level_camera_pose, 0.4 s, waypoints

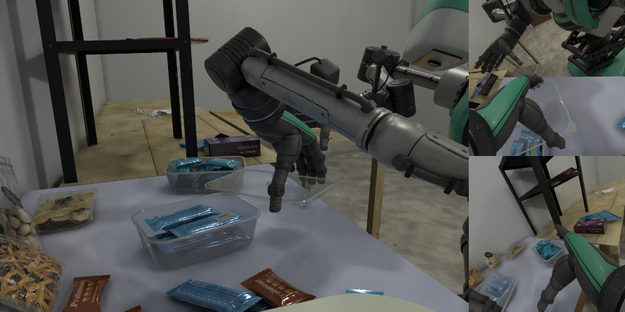R 111 141 734, -79 44 -43, -55 -19 82, 96, tips -2 -28 113, 27 144 97, 5 142 112, -16 136 106, -38 123 86. L 89 197 520, 6 100 -7, -59 -2 -81, 96, tips 16 24 117, 21 -117 117, 4 -116 120, -12 -117 116, -28 -109 99. Camera 282, -1 25 97, 100 4 0
R528535434421544457445481582096t500500500i500500500m500500500r500500500l500500500 L522549380506600493441498419096t500500500i500500500m500500500r500500500l500500500

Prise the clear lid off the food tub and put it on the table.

R528535434421544458446481582096r501499501l499502497 L531550378505599491420499440096t496447508i499540508m502519503r502517505
